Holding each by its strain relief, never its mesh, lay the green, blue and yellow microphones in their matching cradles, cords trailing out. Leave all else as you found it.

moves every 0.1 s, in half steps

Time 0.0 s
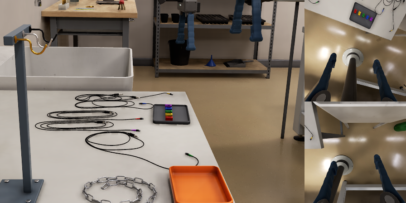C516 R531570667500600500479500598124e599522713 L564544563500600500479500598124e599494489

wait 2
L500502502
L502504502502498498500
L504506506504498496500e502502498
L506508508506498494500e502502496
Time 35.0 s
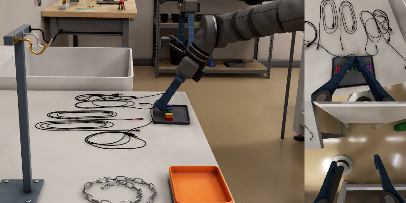C516 R531570667500600500479500598124e599522713 L506594557450586511520500598001e598514494

L498506494494472464500
L498506494496470464500
L498506494496472466500
L500504498497480476500
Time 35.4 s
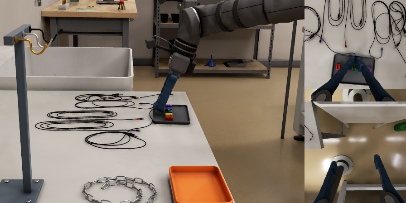C516 R531570667500600500479500598124e599522713 L506595556467594502504500600001e593512505

L500502500499490486500
hold
hold
hold
hold
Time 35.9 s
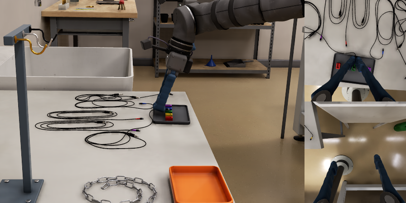C516 R531570667500600500479500598124e599522713 L506595556471596501501500600001e591512510

hold
L498502498500498500500
L498504498
hold
L500504500
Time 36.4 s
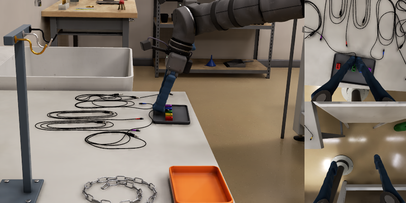C516 R531570667500600500479500598124e599522713 L506596556471596500500500600001e591513510

L500504500
L502504500
L502504500
hold
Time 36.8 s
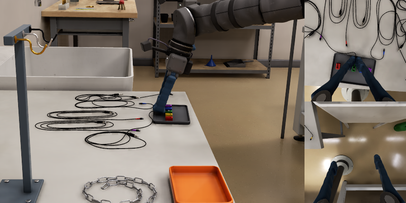C516 R531570667500600500479500598124e599522713 L506596556471596500500500600001e591513510

L502502500
L502502500
hold
L500502500
L500502500
hold
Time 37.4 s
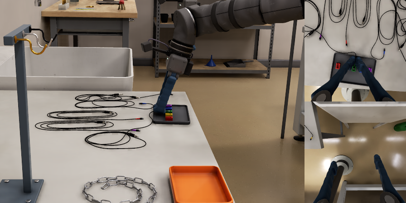C516 R531570667500600500479500598124e599522713 L506597556471596500500500600001e591513510

hold
hold
L500502500500500500510
L500502500500500500507
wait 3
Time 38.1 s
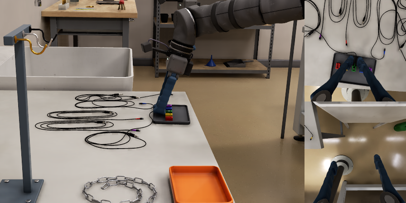C516 R531570667500600500479500598124e599522713 L506597556471596500500500600013e591513510

hold
L500492500500500504500
L498476500500500508500
L498462500499500516500e508470466
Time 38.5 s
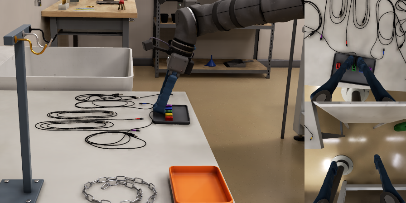C516 R531570667500600500479500598124e599522713 L506595556468595500500500600013e592513509

L502456500501500528500e513464449
L504462500500502530500
L506476500
hold
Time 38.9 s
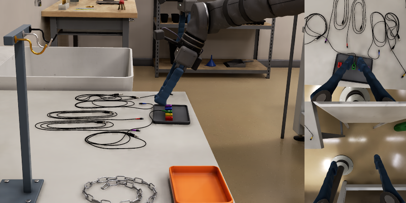C516 R531570667500600500479500598124e599522713 L506589556455589500501500600013e594508501

hold
hold
hold
L496510500501502490503
L492520502499506480503
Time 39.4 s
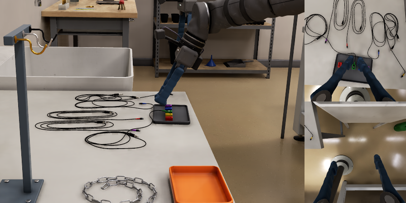C516 R531570667500600500479500598124e599522713 L506589556456590501501500600013e594508501

L492530504499508472503
L494532504499508472500
L498530504499506478500
L500526502
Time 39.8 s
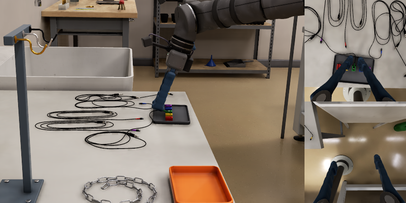C516 R531570667500600500479500598124e599522713 L505594556470595502506500600016e591511509

L502516502
L502508500
hold
hold
